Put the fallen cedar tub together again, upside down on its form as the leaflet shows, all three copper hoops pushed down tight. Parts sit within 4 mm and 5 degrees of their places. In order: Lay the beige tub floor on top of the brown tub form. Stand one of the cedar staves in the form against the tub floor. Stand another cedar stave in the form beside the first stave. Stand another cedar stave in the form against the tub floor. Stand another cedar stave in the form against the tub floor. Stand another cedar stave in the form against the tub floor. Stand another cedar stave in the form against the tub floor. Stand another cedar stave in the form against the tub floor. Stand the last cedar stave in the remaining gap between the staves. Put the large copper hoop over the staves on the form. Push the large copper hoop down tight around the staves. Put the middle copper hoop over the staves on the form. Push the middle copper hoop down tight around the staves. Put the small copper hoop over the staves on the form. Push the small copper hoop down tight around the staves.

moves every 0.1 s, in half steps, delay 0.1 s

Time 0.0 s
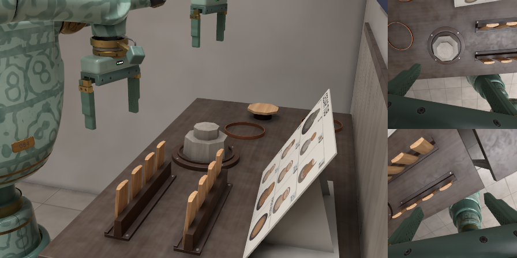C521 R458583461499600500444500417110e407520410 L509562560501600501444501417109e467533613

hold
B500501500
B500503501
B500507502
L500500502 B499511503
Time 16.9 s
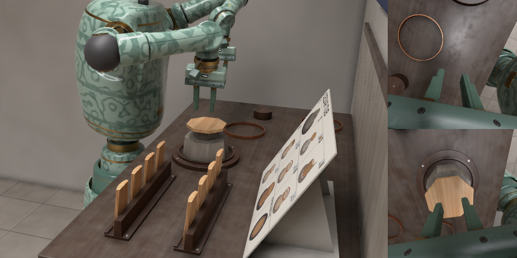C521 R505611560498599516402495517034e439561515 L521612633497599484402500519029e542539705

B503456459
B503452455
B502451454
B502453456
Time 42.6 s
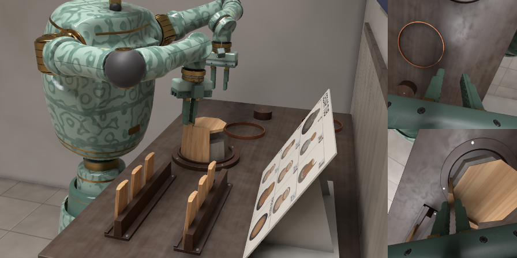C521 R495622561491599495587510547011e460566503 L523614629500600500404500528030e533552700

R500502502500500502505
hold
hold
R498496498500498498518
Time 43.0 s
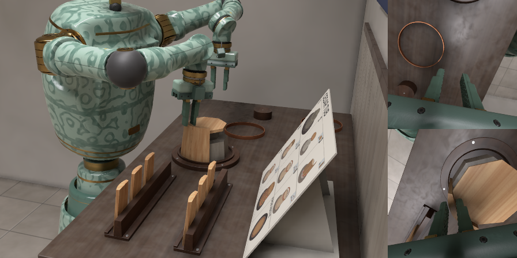C521 R495622561490599495587511547016e460567503 L523614629500600500404500528030e533552700

R495482489500486498500
R492466479500470498500
R485464462502450496500
R481468448504432496500
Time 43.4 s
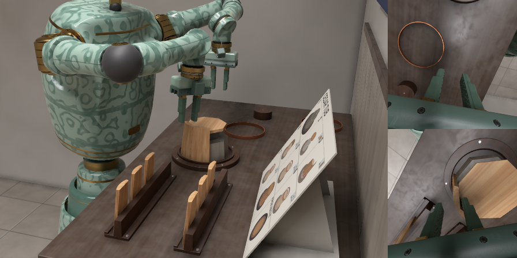C521 R494617556493600494574509566034e455561500 L523614629500600500404500528030e533552700

R478478440504424496500
R476484437506422497500
R474490439506424499500
R474496437506422499500
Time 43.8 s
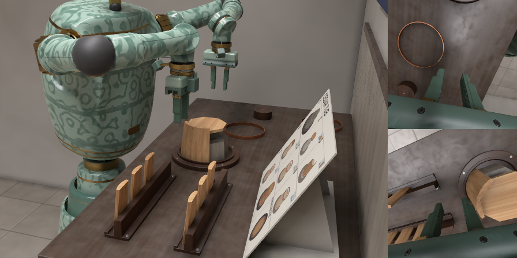C521 R489613542499600497525503597034e440556490 L523614629500600500404500528030e533553700

R474498437506422501500
R472498435506422501500
R472500437506424503500
R472500437506422503500
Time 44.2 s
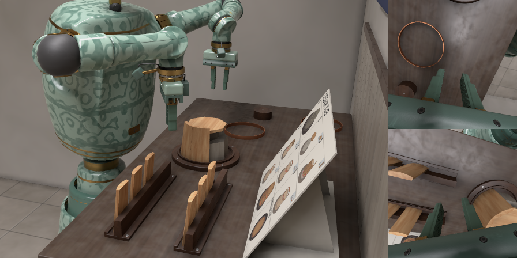C521 R483613528499600502467498594034e425555484 L523614629500600500404500528030e533552700

R470502437506422505500
R470506437504422504500
R472510437503422506500
R474512439503426506500
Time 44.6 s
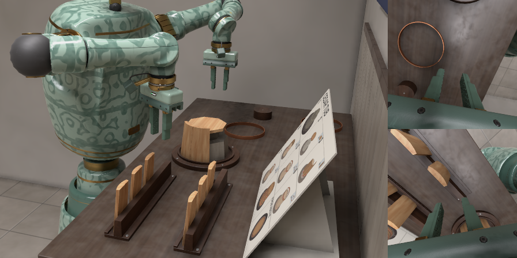C521 R476614514494600505420492559034e413555482 L523614629500600500404500528030e533552700

R477512450501440506500
R481508464500454504500
R492504483500476502500
hold
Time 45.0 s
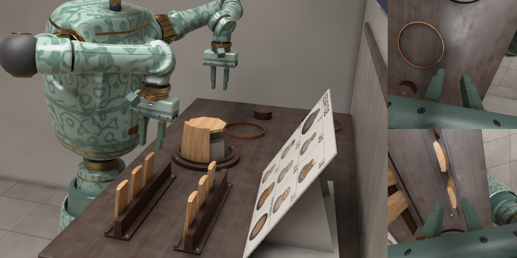C521 R473617506490599503405489529034e409555481 L523614629500600500404500528030e533552700

R500500500500498500500
hold
hold
R498512502
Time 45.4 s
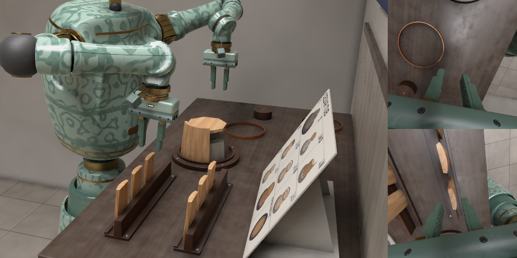C521 R473617506490599503405489528034e409555481 L523614629500600500404500528030e533552700

R496528504
R494532503
R494526501
R496516502
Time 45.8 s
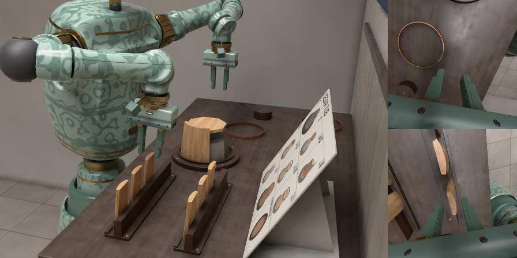C521 R472623506490599503405489528034e409558481 L523614629500600500404500528030e533552700

R498506502500500500475
hold
R500500500
hold
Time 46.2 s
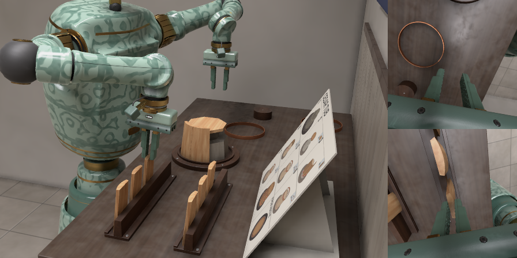C521 R472624506490599503405489528011e409558481 L523614629500600500404500528030e533552700

R500494502
R500468504500500500497
R503442514
R513442551
R526458591
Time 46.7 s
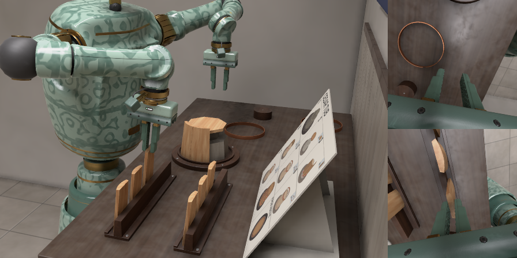C521 R472616509490599503405489528011e412554482 L523614629500600500404500528030e533552700

R532474609500502500500
R533484616
R533490620
R533496620
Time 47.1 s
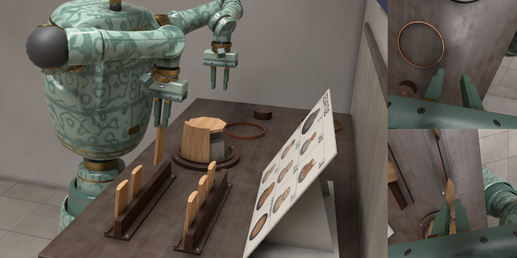C521 R478611530490599503405489529011e426551485 L523614629500600500404500528030e533552700

R533500620
R533502618
R533508616
R532518607
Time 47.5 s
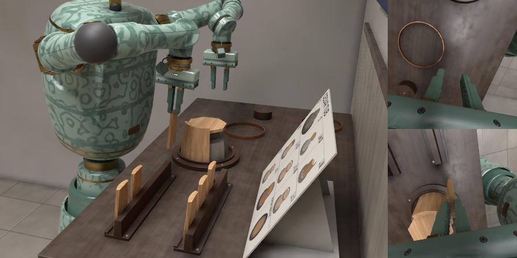C521 R487610559489599502405489529011e453551500 L523614629500600500404500528030e533552700

R525536579
R518548544
R508534519
hold
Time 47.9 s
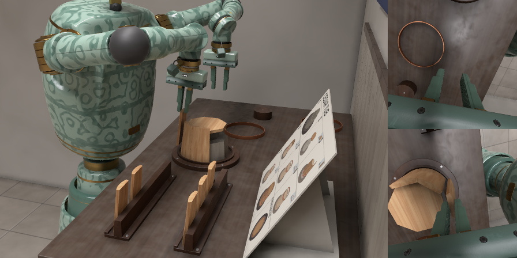C521 R491618573489599503405489529011e463556508 L523614629500600500404500528030e533552700

hold
R500500500
hold
hold
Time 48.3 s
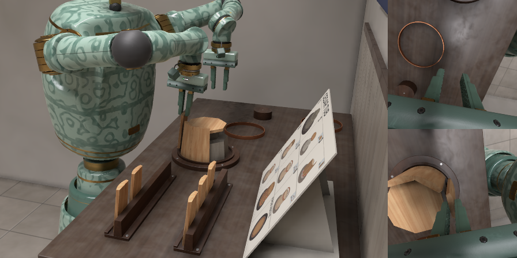C521 R492619573490599503405489529011e463557508 L523614629500600500404500528030e533552700

hold
R500500498
hold
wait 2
R504502500500500498500
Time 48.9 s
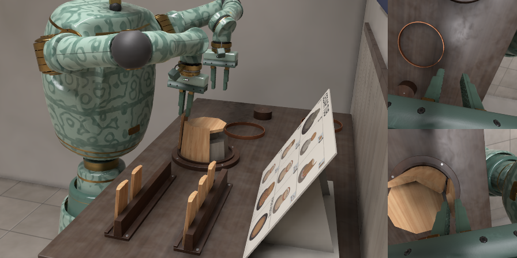C521 R492619573490599503405489529011e463557508 L523614629500600500404500528030e533552700

R510506501498500498500
R508512499
R504514498500500502500
R502510500
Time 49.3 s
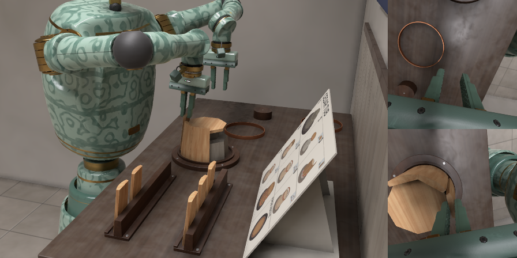C521 R493621573490599502405490529011e464558509 L523614629500600500404500528030e533552700

R500506500502500500505
hold
R500500500500500500500
hold
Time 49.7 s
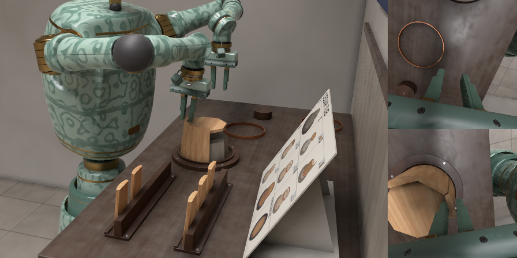C521 R494622573489599504405489529016e464559509 L523614629500600500404500528030e533552700

R500498498500500500518
R504484476
R511472451
R518472419
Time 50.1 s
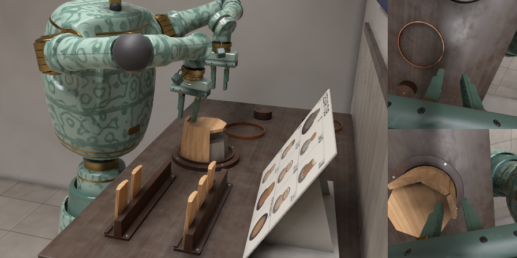C521 R495620569489599503405489529034e461556506 L523614629500600500404500528030e533552700

R522480394
R523484384
R523482382
R523482384
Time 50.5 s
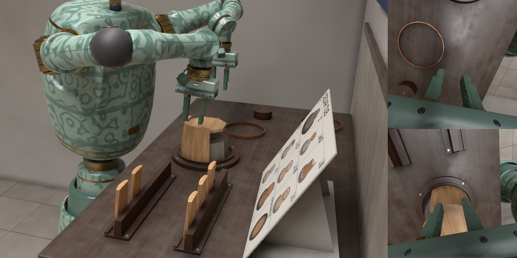C521 R500616546489599504405489529034e449553496 L523614629500600500404500528030e533552700

R523484382
R523492382
R525498384
R525506384
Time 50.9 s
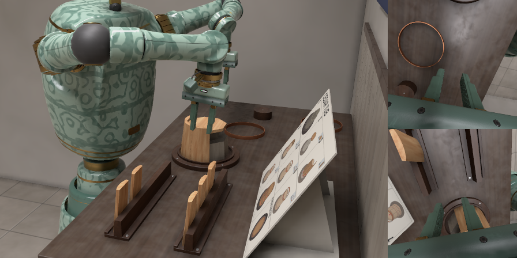C521 R505614520489599505405488529034e443551493 L523614629500600500404500528030e533552700

R523514388
R519516407
R514514433496498500500
R507508465
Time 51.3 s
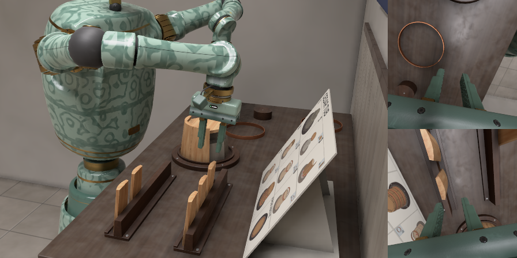C521 R510616498489599505405489529034e444554493 L523614629500600500404500528030e533552700

R501502490498500500500
R500500500
hold
R500502502
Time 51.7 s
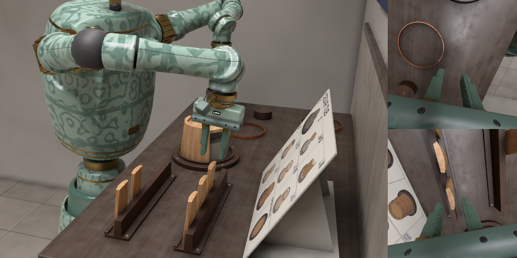C521 R510617495489599503405489528034e444554493 L523614629500600500404500528030e533552700

R498514502
R498526500
R498530500
R498528500
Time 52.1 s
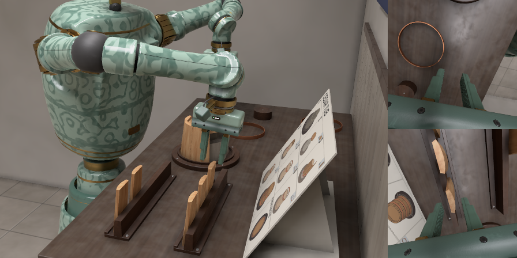C521 R510622495489599503405489528034e444556492 L523614629500600500404500528030e533552700

R498518500
R500506500500500498475
hold
hold
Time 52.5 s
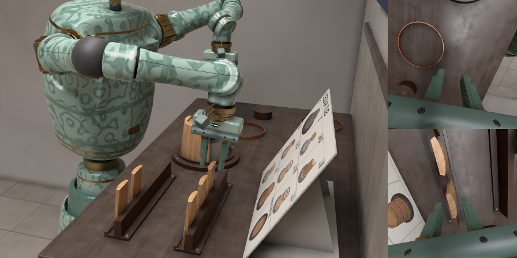C521 R510624495490599503405489528034e444558492 L523614629500600500404500528030e533552700

hold
hold
hold
R498494502
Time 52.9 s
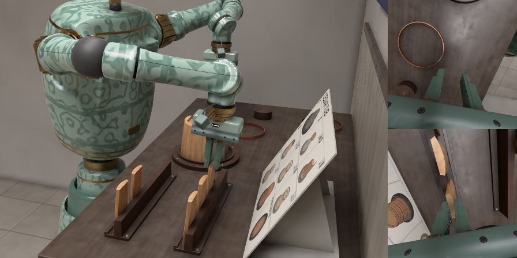C521 R510624495490599503405489528011e444558492 L523614629500600500404500528030e533552700

R498468504
R499436510500502500500
R496420542500510500500
R489418573500520500500
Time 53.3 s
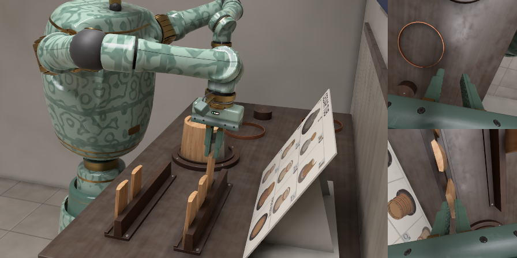C521 R510613499490599504406489532011e443552493 L523614629500600500404500528030e533552700

R488420589500526500500
R487426597500528500500
R486434605502528500500
R486442609502528500500
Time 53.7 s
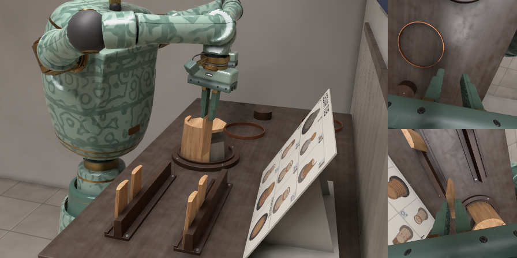C521 R507597520491599505414490550011e442543495 L523614629500600500404500528030e533552700

R485456615500528500500
R483474619502528502500
R484488623502530500500
R485498621502528500500
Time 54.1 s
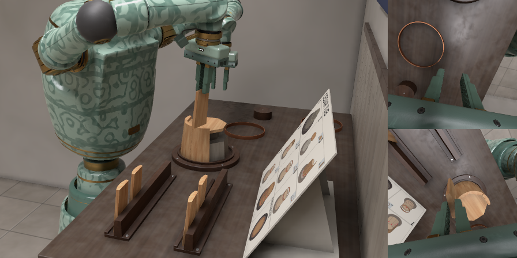C521 R504590546492599507427490567011e448540501 L523614629500600500404500528030e533552700

R482500625502528500500
R484500625502528500500
R484508623502528500500
R487520617502526500500
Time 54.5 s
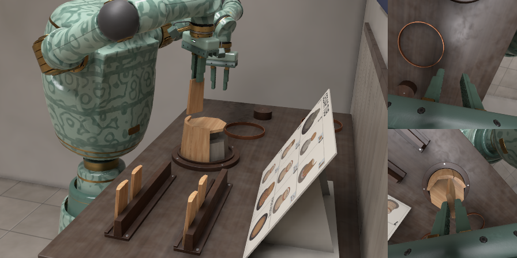C521 R500591573494599508443490581011e459541511 L523614629500600500404500528030e533552700

R492546588502520500500
R497572556502514500500
R502588522502508500500
R504592500
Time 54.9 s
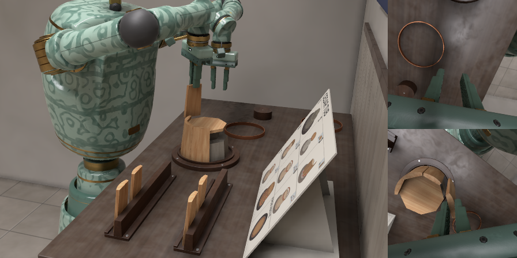C521 R499602586494599509452489587011e466546517 L523614629500600500404500528030e533552700

R505580490
R503562490
R500534496
R500510498
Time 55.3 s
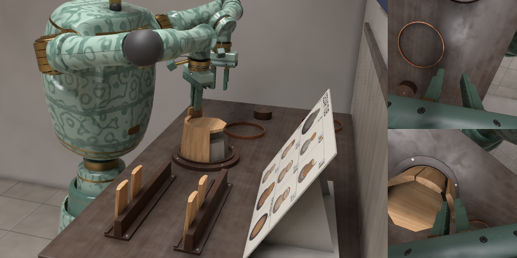C521 R500619584494599510453489587011e469558515 L523614629500600500404500528030e533552700

R500500500
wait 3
R498498502
hold
hold
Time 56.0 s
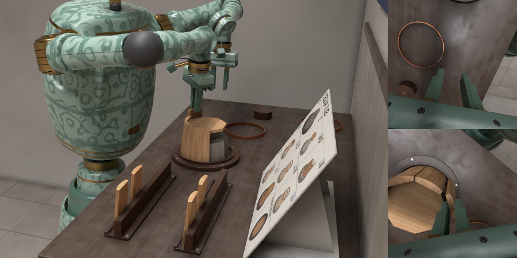C521 R500619584494599510453489587011e469558516 L523614629500600500404500528030e533552700

hold
R503502492496500498500
R507506487494500495500
R507512491498500498500
R502516496502500500500
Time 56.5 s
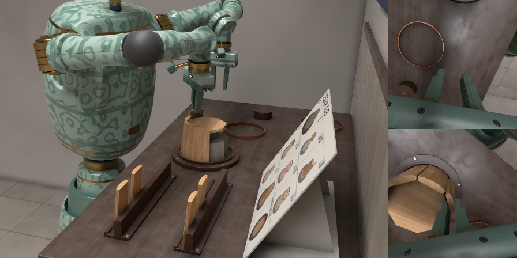C521 R501620583496600507453492588011e469558515 L523614629500600500404500528030e533552700

R500512498
R500506498502500502505
hold
hold
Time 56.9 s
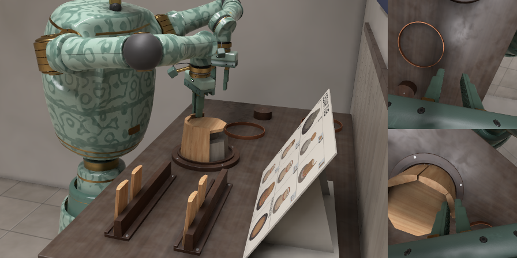C521 R502622582495599509453490587016e468560515 L523614629500600500404500528030e533552700

hold
R498496498500500498518
R492482481500496498500
R486468458500490500500
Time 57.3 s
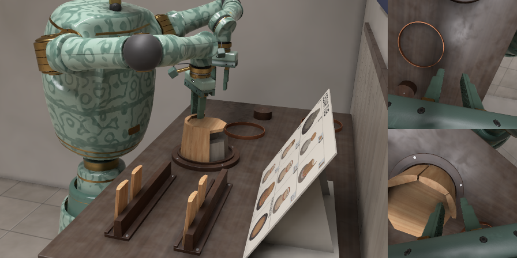C521 R501622581495599509452490587034e467558513 L523614629500600500404500528030e533552700

R475464429500482502500
R465468406500478500500
R458478394500474500500
R456486389500474502500
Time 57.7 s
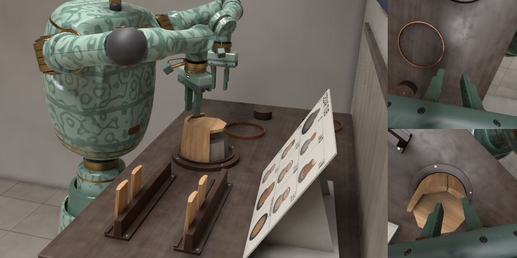C521 R495615564495599509441490580034e453553499 L523614629500600500404500528030e533553700

R458492390498474502500
R458498392498474502500
R458500390500474502500
R458500390500474500500
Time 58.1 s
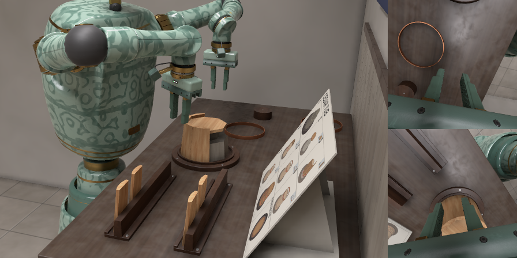C521 R486614540493599507426490566034e433552488 L523614629500600500404500528030e533553700

R458500390498474500500
R458500388498472502500
R458502388498472502500
R458504390498474502500
